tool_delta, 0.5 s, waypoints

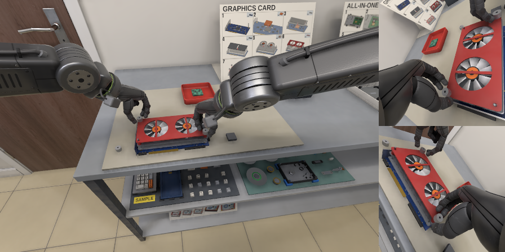R 43 319 304, 2 100 -2, -52 3 85, 21, tips 12 23 104, 20 57 105, 5 56 105, -8 33 51, -18 34 46. L -146 318 358, -2 100 -2, -58 -3 -81, 22, tips 13 -22 105, 20 -57 106, 5 -56 105, -9 -34 52, -19 -33 47. Base. Camera 386, 0 71 71, 100 0 0

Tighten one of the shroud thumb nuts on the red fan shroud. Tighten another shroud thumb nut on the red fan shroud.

R496502500498498356501t499501500i500500500m500500500r500500504l501499504 L499498500503502357498t500498500i500502500m500501500r500500504l501501504 B500500500
